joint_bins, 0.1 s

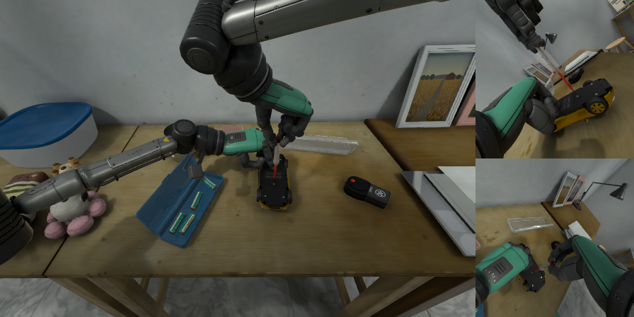R joints 142 7 -115 89 97 -102 133, 547 -38 177, 3 -5 -100, 45 -89 6, 2, tips 15 39 124, 24 57 125, 6 54 125, -10 43 56, -22 41 52. L joints 83 34 -76 79 -40 39 102, 607 -37 50, 11 -59 -80, -11 80 -60, 0, tips 21 -44 80, 17 -50 125, 6 -44 74, -10 -40 66, -22 -39 60. Torso joints 121. Base. Head 5 25. Camera 222 8 417, 74 7 -67, 8 -100 -2

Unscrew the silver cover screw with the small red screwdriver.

127 128 128 124 128 128 120 1 128 128 128 128 128 128 128 128 128 128 128 128 128 128 128 128 128 128 128 128 128 128 0 128 128 128 128 128 128 128 128 128 128 128 128 128 128 128 128 128 128 128 128 128
